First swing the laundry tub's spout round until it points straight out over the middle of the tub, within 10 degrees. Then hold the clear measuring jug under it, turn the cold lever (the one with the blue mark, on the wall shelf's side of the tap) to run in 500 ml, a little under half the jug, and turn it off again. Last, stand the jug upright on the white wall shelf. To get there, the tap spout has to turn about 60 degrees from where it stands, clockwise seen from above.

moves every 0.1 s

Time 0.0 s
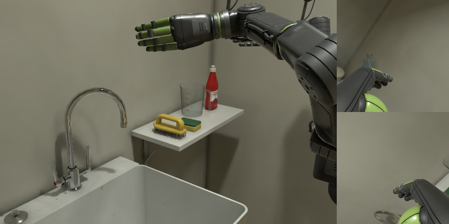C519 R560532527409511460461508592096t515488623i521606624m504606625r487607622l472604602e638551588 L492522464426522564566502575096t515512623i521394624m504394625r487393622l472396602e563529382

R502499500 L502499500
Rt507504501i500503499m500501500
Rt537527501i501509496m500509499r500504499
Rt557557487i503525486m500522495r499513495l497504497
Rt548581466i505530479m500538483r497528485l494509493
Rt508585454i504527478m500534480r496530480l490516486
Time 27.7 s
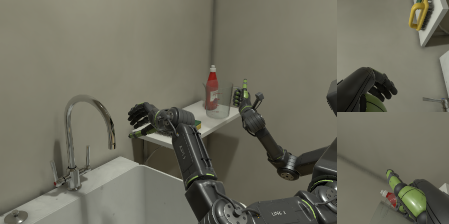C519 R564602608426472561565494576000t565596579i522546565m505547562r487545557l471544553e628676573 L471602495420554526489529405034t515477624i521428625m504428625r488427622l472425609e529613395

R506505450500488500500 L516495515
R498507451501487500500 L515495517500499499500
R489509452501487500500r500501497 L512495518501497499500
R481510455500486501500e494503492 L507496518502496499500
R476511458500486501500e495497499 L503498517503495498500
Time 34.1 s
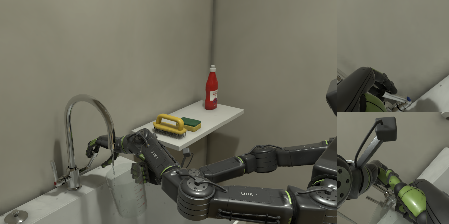C519 R466645503414492450450500586000t565596579i522546565m505546562r487544557l471544553e588647535 L437642521447584512571551451039t515479624i521427625m503421626r488427622l472425609e518624437

L506502500i500501500m501515496
L507494501499500499500m501515497
L511486502498500501500
L514479502498501502500m502514497
L514476501498501502500e501487499
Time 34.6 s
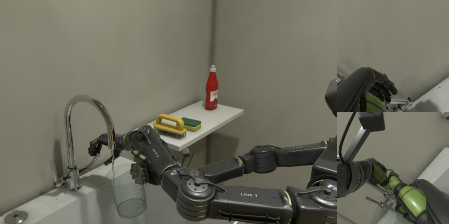C519 R466645503414492450450500586000t565596579i522546565m505546561r487544557l471544553e588647535 L440638520448585512571550451035t515479624i521428625m504429625r488427622l472425609e518622435

Ri500501496 L511480500498500501500
L507486499499500501500i500499500m500504498
L504492500m499493502
L502495500m499490503
Lm499491502
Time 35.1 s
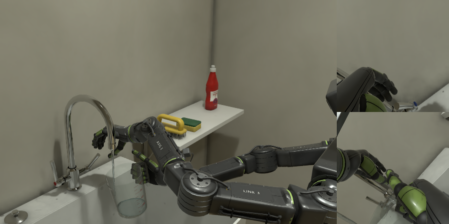C519 R466645503414492450450500586000t566595579i522546564m505546561r487544557l471544553e588647535 L443632520447584511570551450032t515478624i521427625m505434624r488427622l472425609e518618435

hold
hold
hold
hold
hold
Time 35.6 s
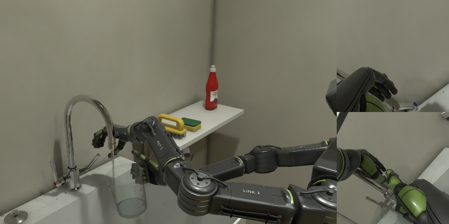C519 R466645503414492450450500586000t566595579i522546564m505546561r487544557l471544553e588647535 L443632520447584511570551450036t515478624i521427625m504428625r488427622l472425609e518618435

hold
hold
hold
hold
L503500499t500495500i500504500m500504500r500505500l500504500
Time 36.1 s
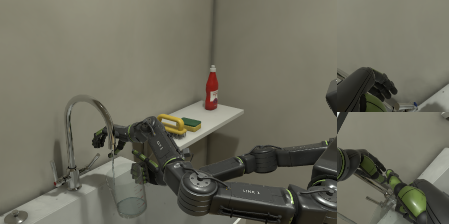C519 R466645503414492450450500586000t566595579i522546564m505546561r487544557l471544553e588647535 L443632520447584511570551450036t515478624i521427625m504428625r488427622l472425609e518618435

L504501498t500494500
L505502497i500505500m500504500r500505500l500505500
L506502497t500495500i500505500m500504500r500505500l500505500
L507502497t500496500i500505500m500504500r500505500l500505500
L507502496500500499500t500496500i500505500m500504500r500505500l500506500
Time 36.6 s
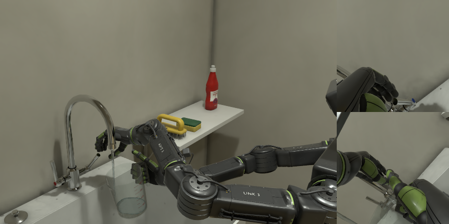C519 R466645503414492450450500586000t566595579i522546564m505546561r487544557l471544553e588647535 L445633519447584511570551450021t515470625i521435625m504434625r488435622l472432610e518619432

L506502496t500496500i500505500m500504500r500505500l500506500
L505502497t500496500i500505500m500504500r500505500l500506500
L504504498t500495500i500505500m500504500r500505500l500505500
L504505498t500495500i500505500m500504500
L503506498i500503500m500504500
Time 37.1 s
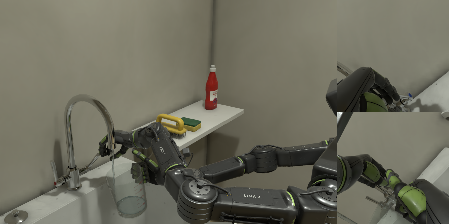C519 R466645503414492450450500586000t566595579i522546564m505546561r487544557l471544553e588647535 L447636517448585511571550450007t515464625i521443625m504441625r488443622l472441610e518621430

L501506498t500497499m500501500
L500507499501500500500t501491497i500505498m500502499
L500507500t500501500i500501500m500502500
L500506500500500500500t499503501i500499501
L500505500i500498501
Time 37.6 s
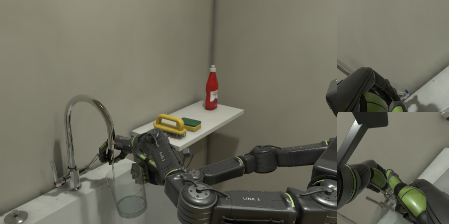C519 R466645503414492450450500586000t566595579i522546564m505546561r487544557l471544553e588647535 L447641517448585511571550450001t515461624i521445625m504444625r488443622l472441610e518623429

L500502500
hold
hold
hold
hold
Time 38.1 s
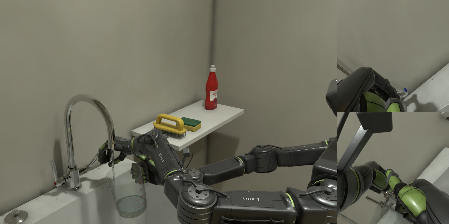C519 R466645503414492450450500586000t566595579i522546564m505546561r487544557l471544553e588647535 L446642517448585511571550450003t515462624i521444626m504444625r488443622l472441610e518624429

hold
hold
hold
hold
hold
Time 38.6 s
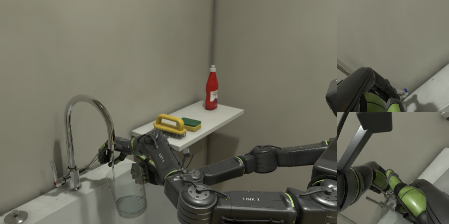C519 R466645503414492450450500586000t566595579i522546564m505546561r487544557l471544553e588647535 L446642517448585511571550450003t515462624i521444626m504444625r488443622l472441610e518624429

hold
hold
hold
hold
hold
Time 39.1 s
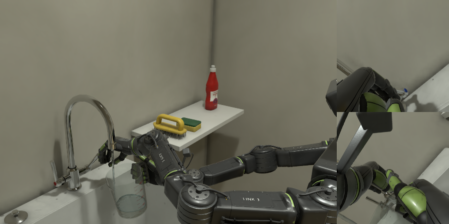C519 R466645503414492450450500586000t566595579i522546564m505546561r487544557l471544553e588647535 L446642517448585511571550450003t515462624i521444626m504444625r488443622l472441610e518624429

hold
hold
hold
hold
hold
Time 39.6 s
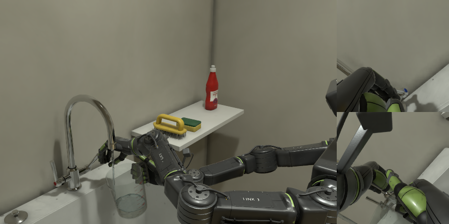C519 R466645503414492450450500586000t566595579i522546564m505546561r487544557l471544553e588647535 L446642517448585511571550450003t515462624i521444626m504444625r488443622l472441610e518624429

hold
hold
hold
hold
hold
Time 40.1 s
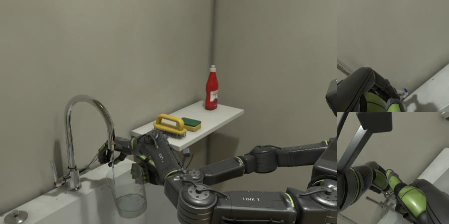C519 R466645503414492450450500586000t566595579i522546564m505546561r487544557l471544553e588647535 L446642517448585511571550450003t515462624i521444626m504444625r488443622l472441610e518624429

hold
hold
hold
hold
hold
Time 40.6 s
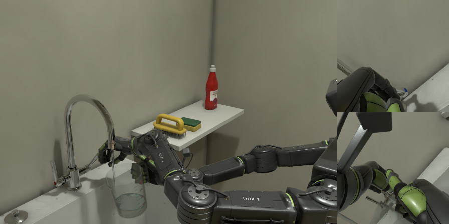C519 R466645503414492450450500586000t566595579i522546564m505546561r487544557l471544553e588647535 L446642517448585511571550450003t515462624i521444626m504444625r488443622l472441610e518624429

hold
hold
hold
hold
hold
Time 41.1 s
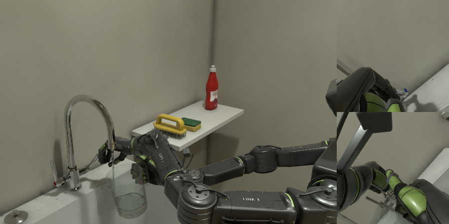C519 R466645503414492450450500586000t566595579i522546564m505546561r487544557l471544553e588647535 L446642517448585511571550450003t515462624i521444626m504444625r488443622l472441610e518624429

hold
hold
hold
hold
hold
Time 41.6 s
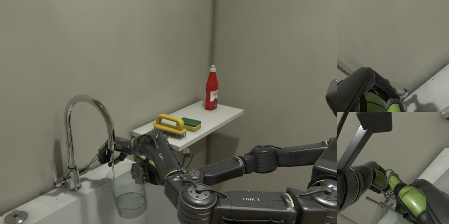C519 R466645503414492450450500586000t566595579i522546564m505546561r487544557l471544553e588647535 L446642517448585511571550450003t515462624i521444626m504444625r488443622l472441610e518624429

hold
hold
hold
hold
hold
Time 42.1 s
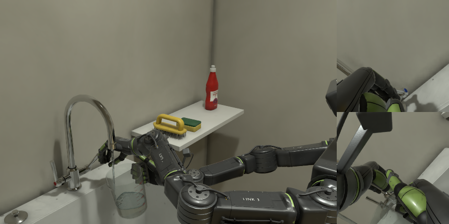C519 R466645503414492450450500586000t566595579i522546564m505546561r487544557l471544553e588647535 L446642517448585511571550450003t515462624i521444626m504444625r488443622l472441610e518624429

hold
hold
hold
hold
hold
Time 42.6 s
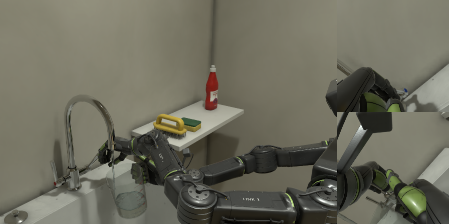C519 R466645503414492450450500586000t566595579i522546564m505546561r487544557l471544553e588647535 L446642517448585511571550450003t515462624i521444626m504444625r488443622l472441610e518624429

hold
hold
hold
hold
hold
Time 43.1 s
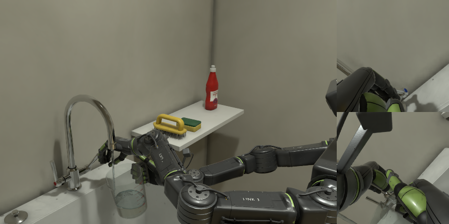C519 R466645503414492450450500586000t566595579i522546564m505546561r487544557l471544553e588647535 L446642517448585511571550450003t515462624i521444626m504444625r488443622l472441610e518624429

hold
hold
hold
Rm500502496
hold
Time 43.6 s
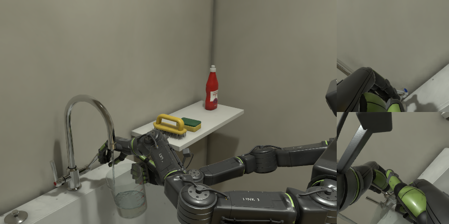C519 R466645503414492450450500586000t566595579i522546564m505546561r487544557l471544553e588647535 L446642517448585511571550450003t515462624i521444626m504444625r488443622l472441610e518624429

hold
hold
hold
hold
hold
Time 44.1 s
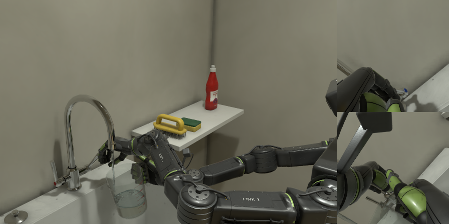C519 R466645503414492450450500586000t566595579i522546564m505546561r487544557l471544553e588647535 L446642517448585511571550450003t515462624i521444626m504444625r488443622l472441610e518624429

hold
hold
hold
hold
hold
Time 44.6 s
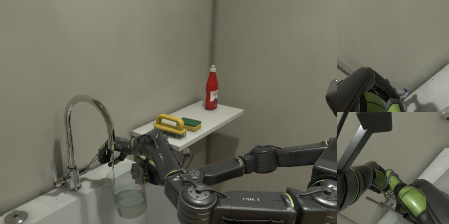C519 R466645503414492450450500586000t566595579i522546564m505546561r487544557l471544552e588647535 L446642517448585511571550450003t515462624i521444626m504444625r488443622l472441610e518624429

hold
hold
hold
hold
hold
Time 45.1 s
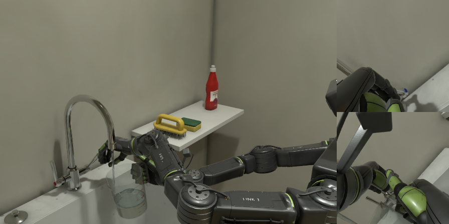C519 R466645503414492450450500586000t566595579i522546564m505546561r487544557l471544552e588647535 L446642517448585511571550450003t515462624i521444626m504444625r488443622l472441610e518624429

hold
hold
hold
hold
hold
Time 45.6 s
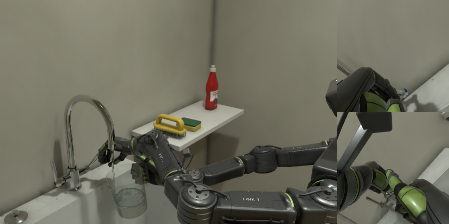C519 R466645503414492450450500586000t566595579i522546564m505546561r487544557l471544552e588647535 L446642517448585511571550450003t515462624i521444626m504444625r488443622l472441610e518624429

hold
Rl500500499
hold
hold
hold
